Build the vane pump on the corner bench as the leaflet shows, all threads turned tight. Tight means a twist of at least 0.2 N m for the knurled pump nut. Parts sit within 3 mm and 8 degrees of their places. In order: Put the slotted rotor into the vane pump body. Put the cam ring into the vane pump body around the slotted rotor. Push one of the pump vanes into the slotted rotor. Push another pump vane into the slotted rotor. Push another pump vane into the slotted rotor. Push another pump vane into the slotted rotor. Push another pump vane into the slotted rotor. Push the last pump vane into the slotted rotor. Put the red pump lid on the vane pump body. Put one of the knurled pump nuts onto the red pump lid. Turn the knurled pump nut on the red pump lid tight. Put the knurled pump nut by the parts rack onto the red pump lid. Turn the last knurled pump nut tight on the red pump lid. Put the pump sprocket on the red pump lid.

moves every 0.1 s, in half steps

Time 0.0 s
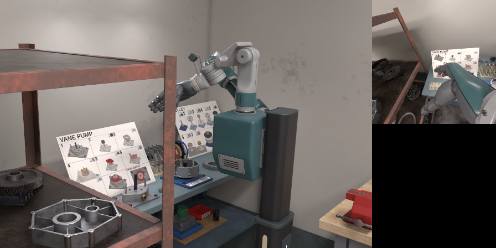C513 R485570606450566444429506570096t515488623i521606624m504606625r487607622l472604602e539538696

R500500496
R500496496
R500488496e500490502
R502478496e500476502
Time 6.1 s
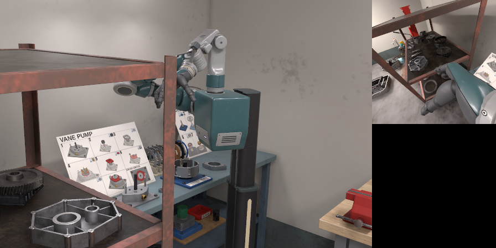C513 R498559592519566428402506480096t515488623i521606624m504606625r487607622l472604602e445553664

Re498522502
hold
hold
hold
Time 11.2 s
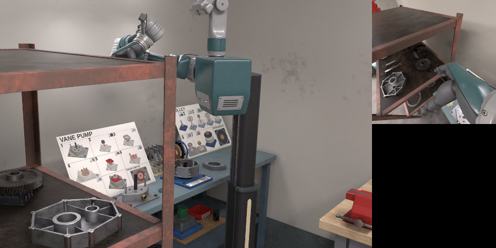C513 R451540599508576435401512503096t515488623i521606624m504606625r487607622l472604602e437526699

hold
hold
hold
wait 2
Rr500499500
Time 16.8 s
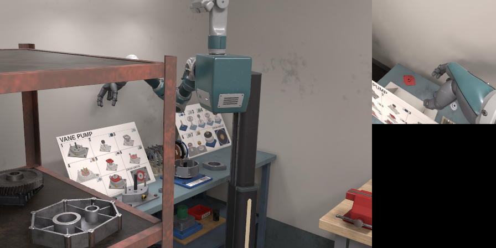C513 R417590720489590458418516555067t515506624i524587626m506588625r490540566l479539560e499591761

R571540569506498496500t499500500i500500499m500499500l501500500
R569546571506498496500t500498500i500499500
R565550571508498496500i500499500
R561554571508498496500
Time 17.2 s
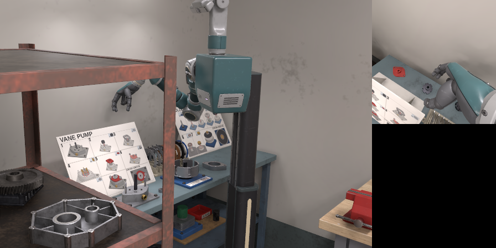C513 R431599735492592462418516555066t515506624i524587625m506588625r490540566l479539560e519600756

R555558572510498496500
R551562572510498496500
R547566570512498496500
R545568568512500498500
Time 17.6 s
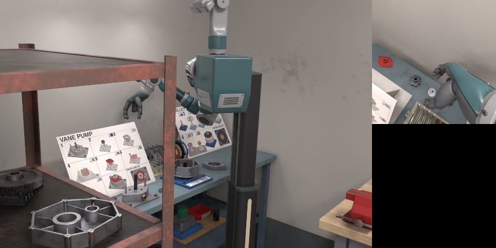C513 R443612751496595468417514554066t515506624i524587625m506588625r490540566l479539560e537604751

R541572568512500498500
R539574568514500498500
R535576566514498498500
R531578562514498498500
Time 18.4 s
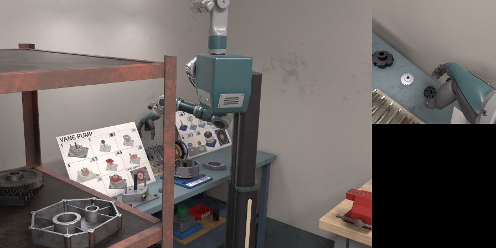C513 R457645779500599488416507555066t515506624i524587625m506588625r490540566l479539560e553605741

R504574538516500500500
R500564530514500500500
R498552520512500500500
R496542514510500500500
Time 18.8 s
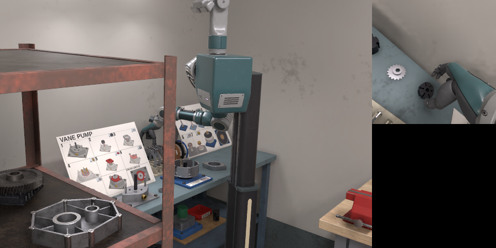C513 R458659786500600497416502555066t515506624i524587625m506588625r490540566l479539560e551608738

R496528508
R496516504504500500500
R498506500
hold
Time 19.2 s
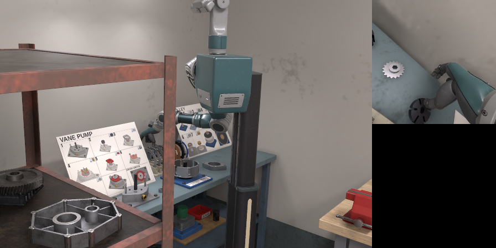C513 R457664788500600500416500554066t515506624i524587625m506588625r490540566l479539560e550609738

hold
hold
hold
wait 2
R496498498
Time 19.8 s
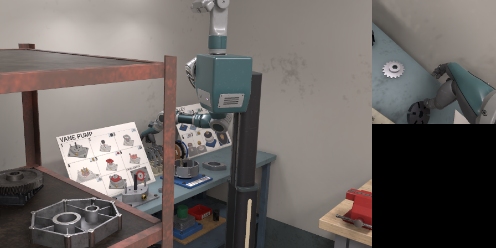C513 R457664788500600500416500554066t515506624i524587625m506588625r490540566l479539560e550609738

hold
hold
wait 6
R500488496
R502472494
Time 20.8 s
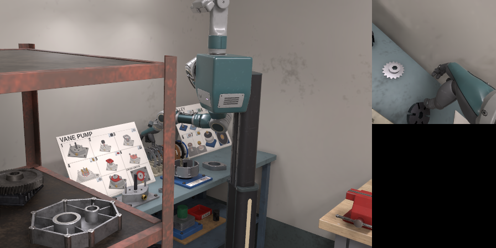C513 R457663788500600500416500554066t515506624i524587625m506588625r490540566l479539560e550609738

R506454490
R510440482
R522430468
R530424454
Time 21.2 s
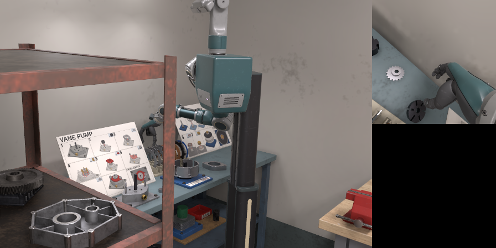C513 R459651784500600500416500555066t515506624i524587625m506588625r490540566l479539560e554607738

R536420448
R536420448
R534426450
R530432454
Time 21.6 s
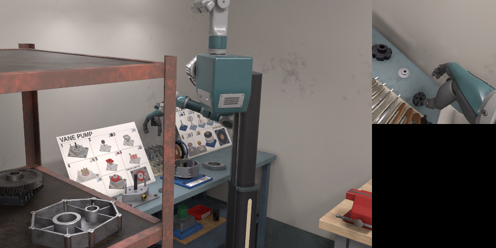C513 R466635774500600501416499555066t515506624i524587625m506588625r490540566l479539560e563603736

R524450466
R514468478
R506486488
hold
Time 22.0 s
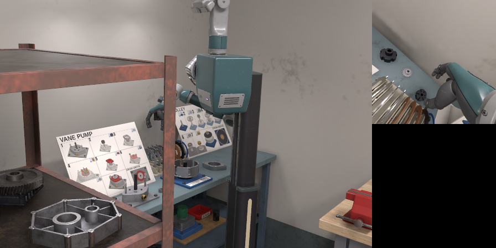C513 R470627769500600501416500555066t515506624i524587625m506588625r490540566l479539560e566601735

hold
hold
hold
B501501497
B503503488
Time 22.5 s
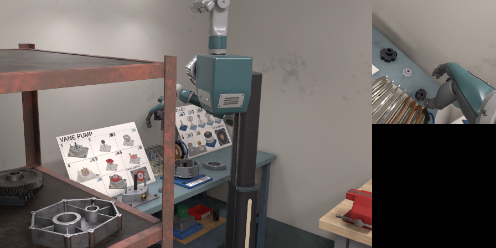C513 R470627769500600500417500555066t515506624i524587625m506588625r490540566l479539560e566601735

B508506476
B512509462
B516512450
B519514440
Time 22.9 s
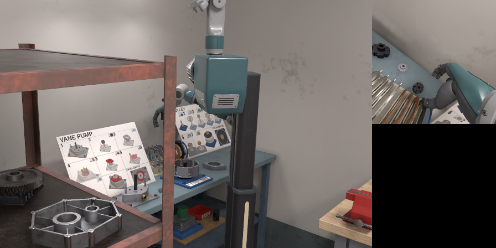C513 R480627772500600500424500565066t515506624i524587625m506588625r490540566l479539560e570601728

B522516433
B524517427
B525518422
B526518420
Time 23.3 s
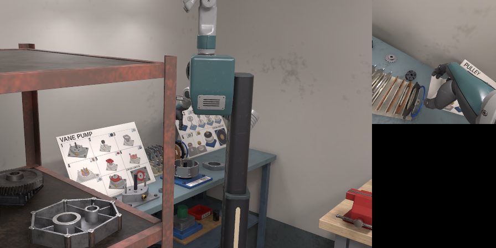C513 R498627774500600500439500580066t515506624i524587625m506588625r490540566l479539560e576601712

B525518421
B524517424
B522516430
B520514437
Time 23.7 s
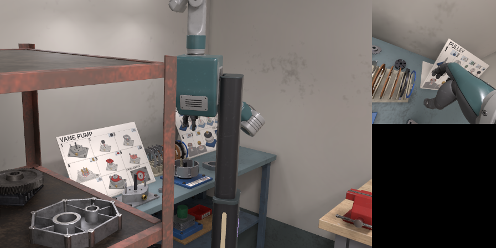C513 R516627773500600500458500591066t515506624i524587625m506588625r490540566l479539560e580601695

B517512446
B514510457
B510508469
B505504482
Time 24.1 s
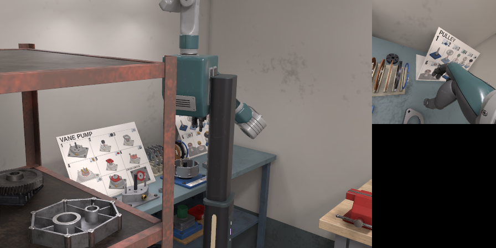C513 R525627770500600500469500595066t515506624i524587625m506588625r490540566l479539560e579601684

hold
hold
hold
hold
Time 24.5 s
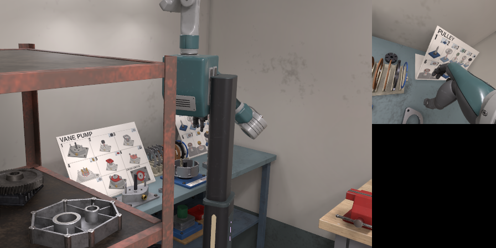C513 R526627771500600500469500595066t515506624i524587625m506588625r490540566l479539560e580601683

hold
R486500498500492498500
R476502498498482496500
R462504498498474494500
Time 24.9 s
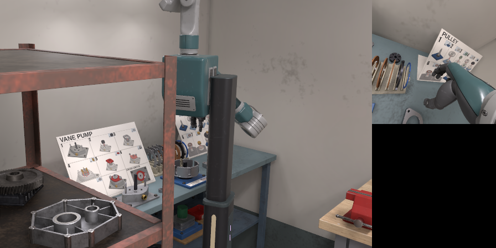C513 R523627770502600499461501592066t515506624i524587625m506588625r490540566l479539560e580600685

R454506496496468494500
R448504494496464494500
R448504492496462494500
R446502490496462494500
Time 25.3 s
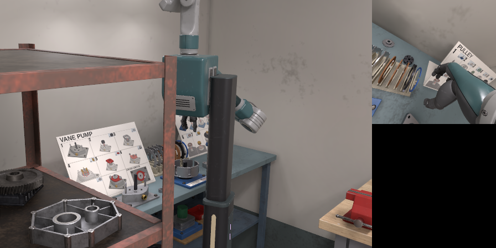C513 R513629769507600497439506579066t515506624i524587625m506588625r490540566l479539560e581597695

R446502488496462494500
R448502488496462494500
R448504488496462494500
R446504488496462496500
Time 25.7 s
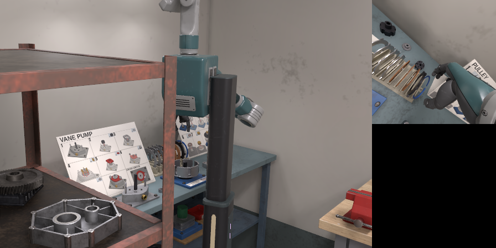C513 R502629768512599497420512559066t515506624i524587625m506588625r490540566l479539560e580594707

R446504488496464496500
R446502488496464496500
R446504488494462496500
R444506489494462498500
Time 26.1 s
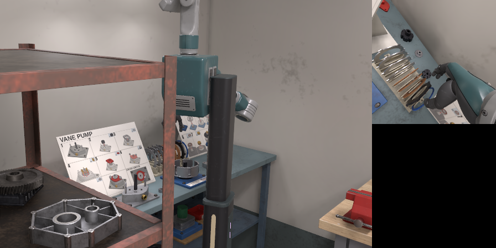C513 R491631766516599496407516534066t515506624i524587625m506588625r490540566l479539560e576591720

R444506489494462498500
R444506489494464498500
R444506489494464498500
R444508489494464498500
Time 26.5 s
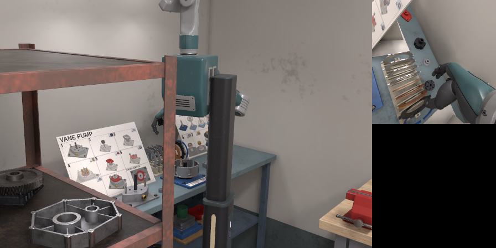C513 R479632764518598496402519507066t515506624i524587625m506588625r490540566l479539560e569587732

R444510491494462498500
R444512491494462500500
R446514492492464500500
R448518494492464500500
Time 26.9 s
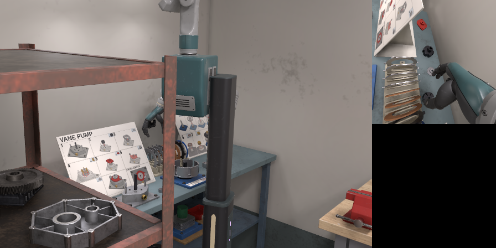C513 R468635763520598496404519479066t515506624i524587625m506588625r490540566l479539560e558583744

R448522500492464500500
R454530506492464500500
R462538512492464502500
R478546518492464502500
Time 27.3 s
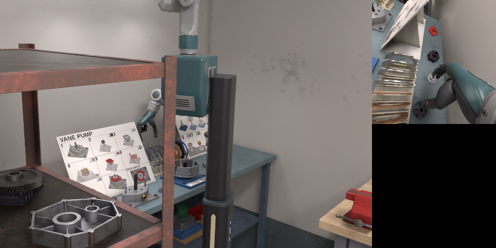C513 R459642764521598495412517456066t515506624i524587625m506588625r490540566l479539560e544584750

R494550524492464502500
R512548530492464502500
R524546532490464502500
R532542534490464502500
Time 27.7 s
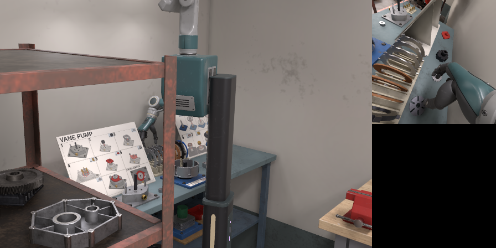C513 R461653771521597493428510431066t515506624i524587625m506588625r490540566l479539560e533588751

R538542536490464502500
R542538534490464502500
R542534532490466502500
R536528526492472500500
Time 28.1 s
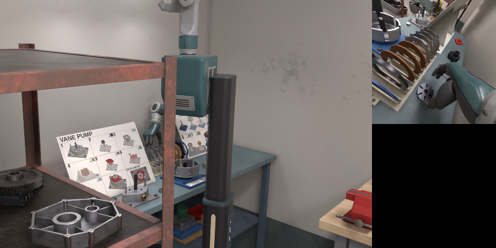C513 R469661778521597490447503415066t515506624i524587625m506588625r490540566l479539560e524590751

R530522518494478500500
R522512510496484500500
R514504506498490500500
R506502500
